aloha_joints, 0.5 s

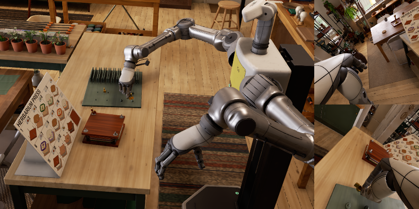R joints 52 70 -61 106 101 -49 -36, 605 -275 69, 0 0 -100, 29 96 0, 0, tips 17 42 134, 18 57 135, 7 48 68, -11 47 60. L joints 127 130 -102 99 -87 80 -172, 403 614 408, 0 0 -100, -97 -26 0, 104, tips 9 10 133, 25 -112 135, 6 -113 135, -11 -113 131. Torso joints 728. Base. Camera 507 1358 1107, -3 -83 -55, -100 0 6
[2.214, 2.275, -1.786, 1.728, -1.522, 1.399, -3.008, 1.00, 0.009, 0.010, 0.133, 0.025, -0.112, 0.135, 0.006, -0.113, 0.135, -0.011, -0.113, 0.131, 0.909, 1.214, -1.061, 1.847, 1.757, -0.858, -0.631, 0.00, 0.017, 0.042, 0.134, 0.018, 0.057, 0.135, 0.007, 0.048, 0.068, -0.011, 0.047, 0.060, 0.728, 0.000, 0.000, 0.000]

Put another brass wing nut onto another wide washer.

[2.213, 2.279, -1.792, 1.734, -1.524, 1.392, -3.007, 1.00, 0.009, 0.010, 0.133, 0.025, -0.112, 0.135, 0.006, -0.113, 0.135, -0.011, -0.113, 0.131, 1.065, 1.098, -1.098, 1.888, 1.664, -0.905, -0.395, 0.00, 0.018, 0.054, 0.130, 0.020, 0.044, 0.131, 0.007, 0.048, 0.068, -0.011, 0.046, 0.060, 0.731, 0.000, 0.000, 0.000]
